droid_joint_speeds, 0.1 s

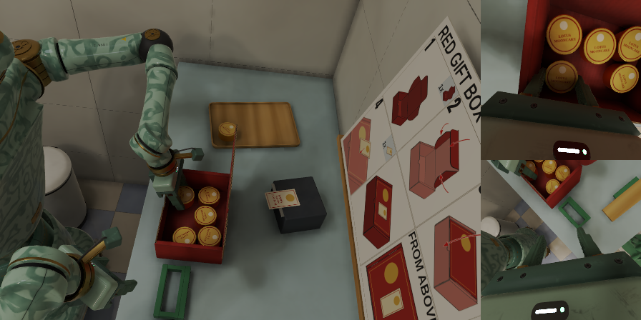R joints 80 58 -25 123 -124 126 -44, 476 -239 199, 25 44 -86, 87 -50 0, 61. L joints 114 24 -100 110 -134 96 61, 539 60 30, 31 1 -95, 3 -100 0, 55. Torso joints 166. Base. Camera 661 -527 919, 2 63 -77, 99 9 9

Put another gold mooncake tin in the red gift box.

[0.00, 0.00, 0.00, 0.00, 0.00, 0.00, 0.00, 0.45, -0.01, -0.01, -0.01, -0.01, -0.01, -0.01, 0.01, 0.58, 0.000, 0.000, 0.000, 0.00]
